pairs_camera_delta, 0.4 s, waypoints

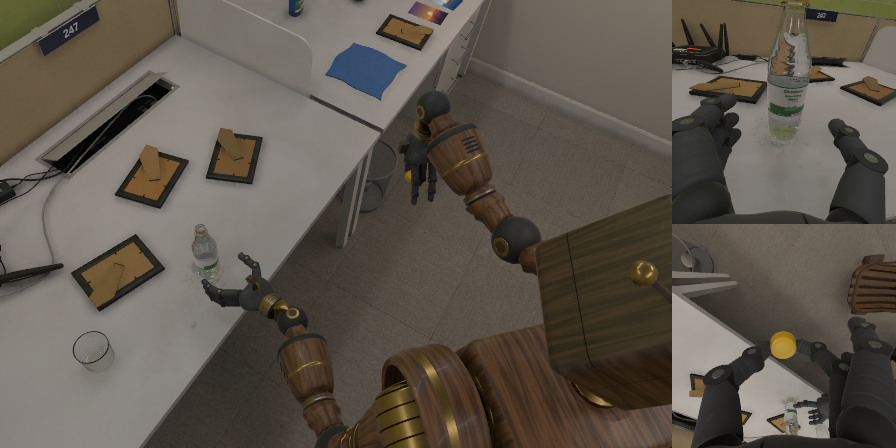R 196 -128 1389, -9 57 82, 29 80 -52, 24, tips 0 -22 144, 23 78 146, 0 19 146, -23 78 146. L -288 128 1404, -78 -47 41, 62 -61 49, 106, tips 0 63 145, 23 -61 147, 0 -61 147, -23 -61 147. Camera 2086, 9 -57 -82

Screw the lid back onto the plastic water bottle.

R: position x=+1 y=-1 z=+2 rotation rx=-0.1 ry=+0.0 rz=+0.0 grip=-15 thumb thumb_x=+0 thumb_y=+28 thumb_z=-13 index index_x=+0 index_y=+0 index_z=+0 middle middle_x=+0 middle_y=-41 middle_z=-24 ring ring_x=+0 ring_y=+0 ring_z=+0 | L: position x=+1 y=-3 z=+2 rotation rx=+0.0 ry=+0.1 rz=+0.1 grip=+1 thumb thumb_x=+0 thumb_y=+0 thumb_z=+0 index index_x=+0 index_y=+0 index_z=+0 middle middle_x=+0 middle_y=+0 middle_z=+0 ring ring_x=+0 ring_y=+0 ring_z=+0
